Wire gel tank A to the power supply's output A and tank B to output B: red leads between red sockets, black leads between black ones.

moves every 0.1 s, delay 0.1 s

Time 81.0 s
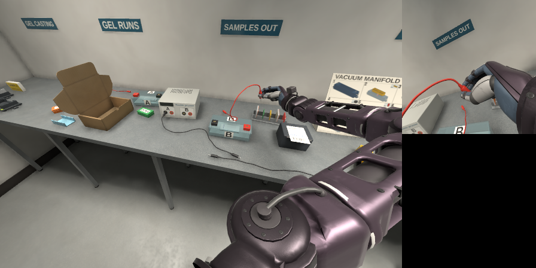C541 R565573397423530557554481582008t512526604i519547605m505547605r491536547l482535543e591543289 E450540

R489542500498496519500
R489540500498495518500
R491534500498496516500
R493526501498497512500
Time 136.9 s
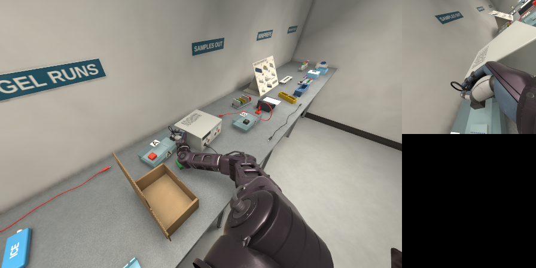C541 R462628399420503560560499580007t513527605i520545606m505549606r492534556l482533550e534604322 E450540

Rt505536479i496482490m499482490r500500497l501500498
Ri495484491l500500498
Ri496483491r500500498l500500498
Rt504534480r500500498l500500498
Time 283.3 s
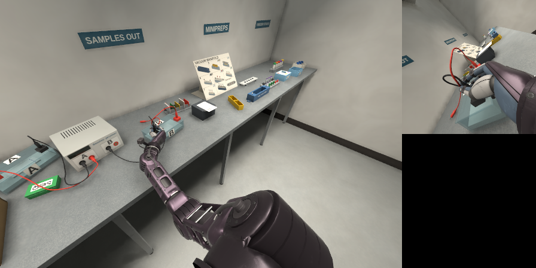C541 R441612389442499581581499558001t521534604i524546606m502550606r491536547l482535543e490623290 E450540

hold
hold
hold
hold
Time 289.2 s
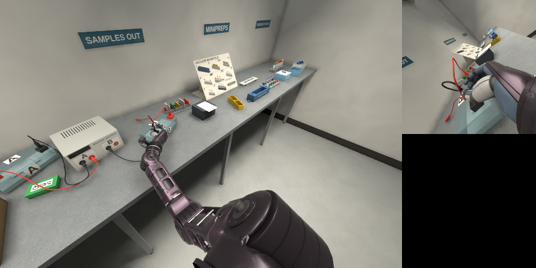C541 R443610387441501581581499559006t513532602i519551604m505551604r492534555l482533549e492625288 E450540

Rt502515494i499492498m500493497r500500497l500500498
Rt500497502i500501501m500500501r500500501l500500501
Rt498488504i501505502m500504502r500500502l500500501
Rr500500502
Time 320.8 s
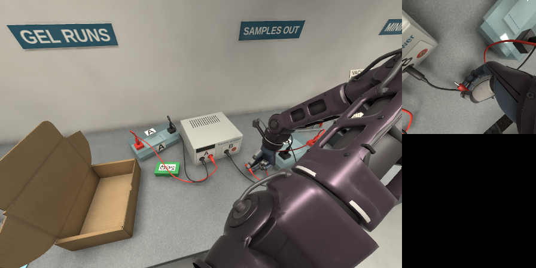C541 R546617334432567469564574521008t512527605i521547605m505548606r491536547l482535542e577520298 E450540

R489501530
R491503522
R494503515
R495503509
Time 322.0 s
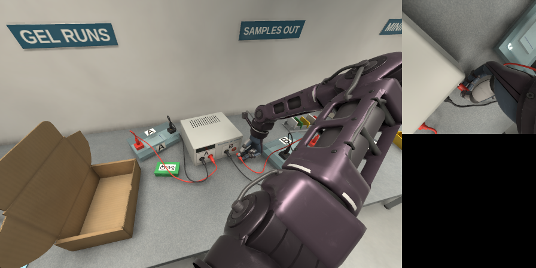C541 R541618348433567468564574520007t513527604i520547605m505548606r491536547l482535542e574528308 E450540

R497498508
R497499507
R496500506
R496500507
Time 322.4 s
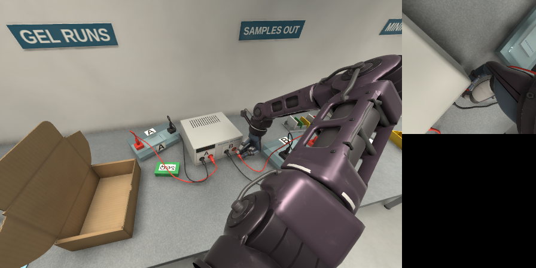C541 R540618351433567468564574520007t513528604i520547605m505548606r491536547l482535542e574529309 E450540

R497500505
hold
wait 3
R498499502t503519493i497489496m500492496
R497499504t504521492i497488495m500491496
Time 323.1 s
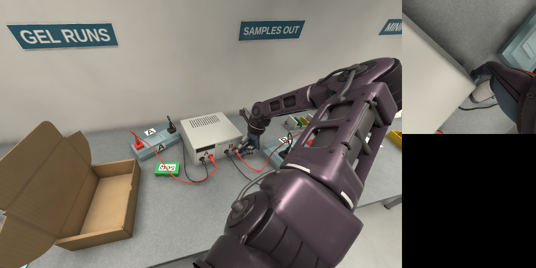C541 R540618353433567468564574520007t512527604i520547605m505548606r491536547l482535542e573530310 E450540

R497500506t504522492
R497500506
hold
R497499503
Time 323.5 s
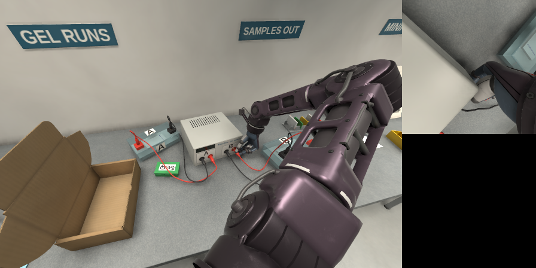C541 R539618354433567467564574520006t511528604i520547605m506548606r491536547l482535542e573531311 E450540

hold
hold
R499499500t505516494i498491496m499493496
R499499499t502506499i499497499m500497499
R499499498t500499500i500501500m500501500
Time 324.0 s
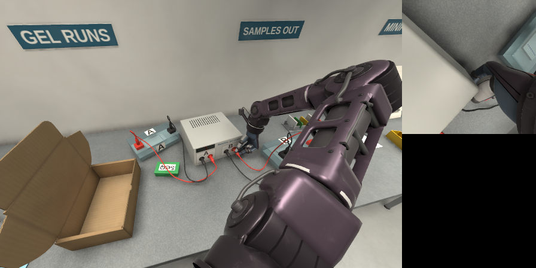C541 R539618354433567468564574520006t511528604i520547605m506548606r491536547l482535542e573531311 E450540

Rt499497500i500503500m500503500
Rt500496500i500505500m500505500
Rt500493500i500509500m500509500r500499504l500499503
R501500494t501494500i501506500m500506500r500499503
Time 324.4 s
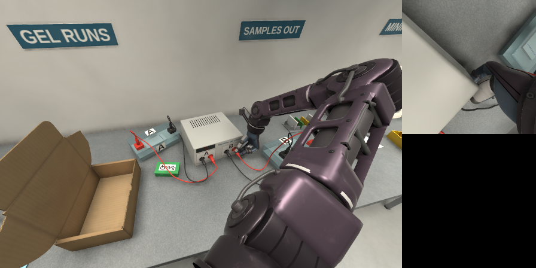C541 R539618353433567468564574520013t511525605i519550605m506551606r491536547l482535542e573530310 E450540

R502500490t502507500i501495500m499494500r500498508l501498507
R502500490t501508500i500495500m499494500
Rt501508499i500494499m499493499
Rt500507499i500494499m500493499r500500501l500500501
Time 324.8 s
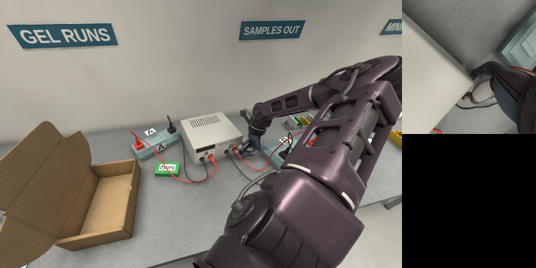C541 R540618351433567468564574520012t513526605i520551606m505551606r492534555l482533549e574529309 E450540

Rt500501500i500495500
Ri499501500m500495500
Rt501510497i499497498m500497498r500500499l500500499
Rt502520493i498493497m499495496r500500497l501500498
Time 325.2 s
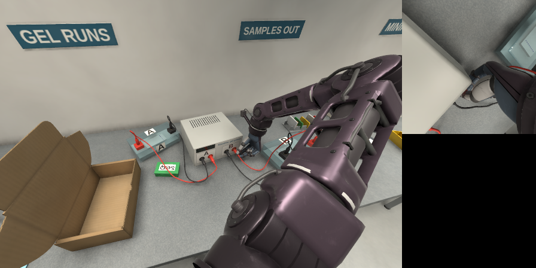C541 R540618351433567468564574520008t513526605i520548606m505545606r492534556l482533550e574529309 E450540

Rt503527488i498488495m499489493
Rt503525489m499489494r500500498l501500498
Rr500500498l501500498
Rt502517494i498491497m499493497r500500498
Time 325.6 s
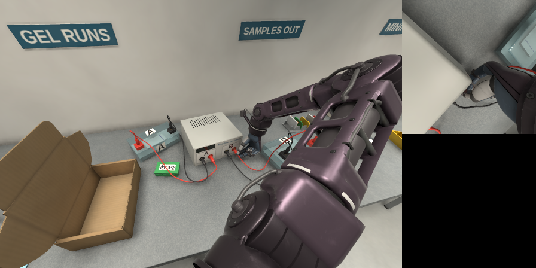C541 R540618351433567468564574520004t512530604i520548605m506545605r492534553l483533548e574529309 E450540

Rr500500498l500500498
Rr500500498l500500498
Rr500500498
hold
R495499508m499492496r500501498l500501499
R490499522
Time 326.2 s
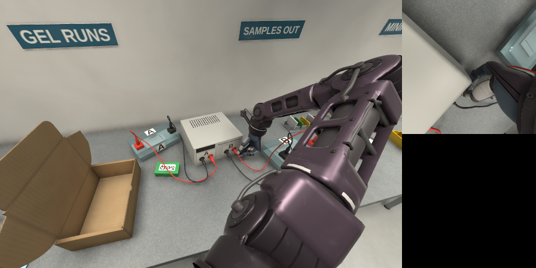C541 R540618351433567468564574520004t512530604i520548605m505545605r492533550l482533545e574529309 E450540

R490499522500501500500t503519493i498490497l500501499
R495500509t506521492i498489496m500491495r500501499l500501499
R497500499t506517494i499491497m501492496
R498501497t505511497i499494498m501495498l500501500
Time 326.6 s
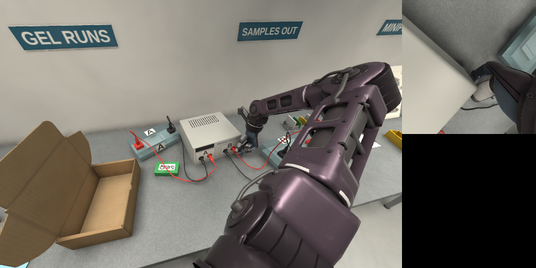C541 R538617356433567467565574519003t509531604i520548606m504545605r492535548l482534544e572532313 E450540

Rr500500501l500500501
Rt503512496r500500502l500500502
hold
hold
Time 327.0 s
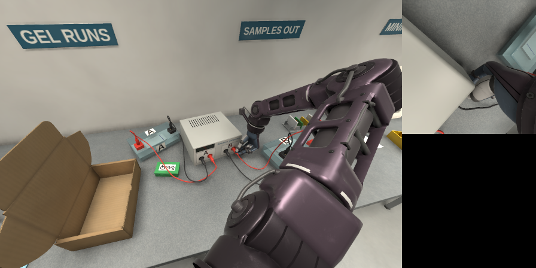C541 R539617354433567468564574519004t511530605i520548606m506545605r492535548l482535544e573531311 E450540

Rt502509497i499496498m499497498r500500501l501499501
hold
hold
Rt501510497i499497499m500498499r500500501l500500501
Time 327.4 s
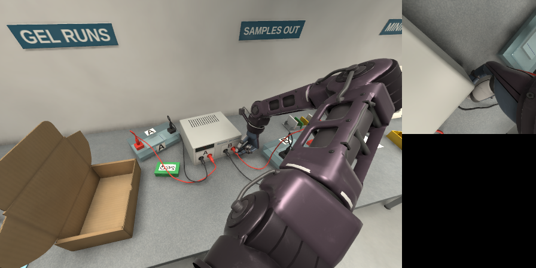C541 R539617354433567468564574519004t511529605i520547605m505544605r492535550l482534546e573531311 E450540

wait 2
Rt500505499i500499500m500499500
Rt500499500i501500500m499500500
Rt500498500i500502500m500502500r500500499l500500499
Rt500496500i500504500m500505500
Rt500491499i500511500m500513500r500500501l500500501
Rt501490499m500513500
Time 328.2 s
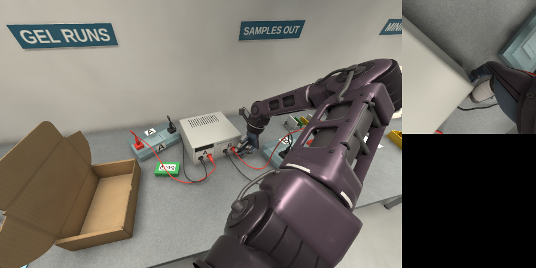C541 R539618354433567468564574519009t511526605i520549605m505547605r492535551l482534546e573531311 E450540

Rt502494499i500507500l500500502
Rt501499500r500500502
Rl500500501
Rl500500501
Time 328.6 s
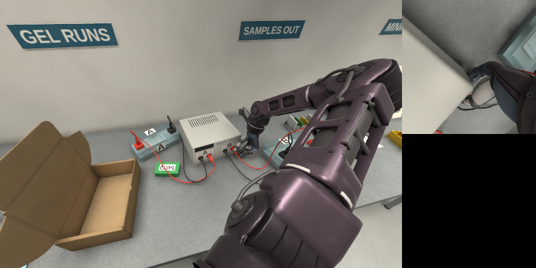C541 R539618354433567468564574519028t512519604i520559605m505559605r492535553l482534548e573531311 E450540

Rr499500502l500500501
Rr500499502l501499502
Rl500500501
Rl500499501
R501497500
R505493502
R511484500
R517474495
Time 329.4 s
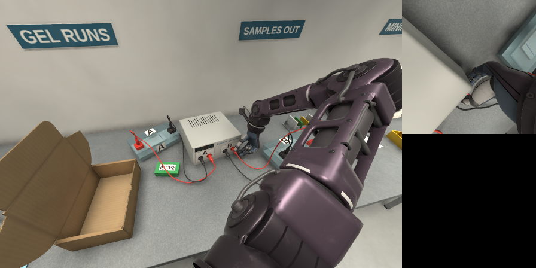C541 R540617354433567468564574519028t512519604i520559605m505559605r492534555l482532550e573530310 E450540

R520462487
R519454478
R512450473
R502448472
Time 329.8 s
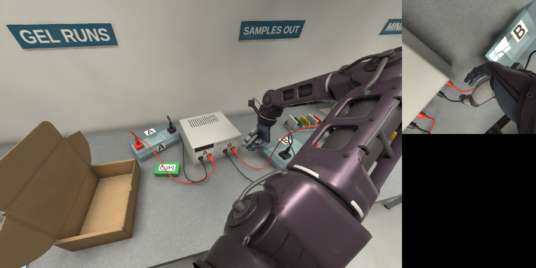C541 R547604350433567468564574519028t512519604i520559605m505559605r492534555l482532550e575522302 E450540

R492447475
R484447477
R481453481e491476476
R483462485
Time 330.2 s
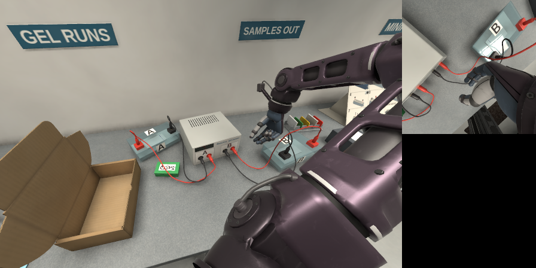C541 R546585341433567468565574519028t512519604i520559605m505559605r492534555l482532550e575510288 E450540

R488475490
R494488495
hold
R499500500
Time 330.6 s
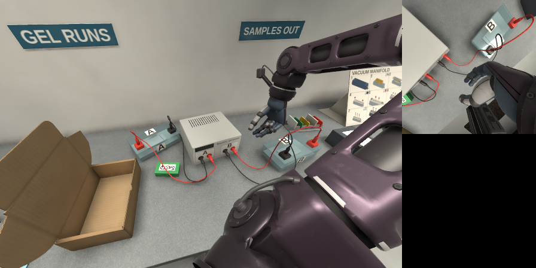C541 R541574336433567468565574519028t512519604i520559605m505559605r492534555l482532550e573505283 E450540

hold
hold
hold
hold
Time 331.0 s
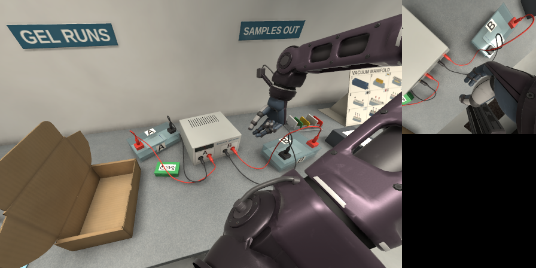C541 R541574336433567468564574519028t512519604i520559605m505559605r492534555l482532550e573505282 E450540

hold
hold
hold
hold
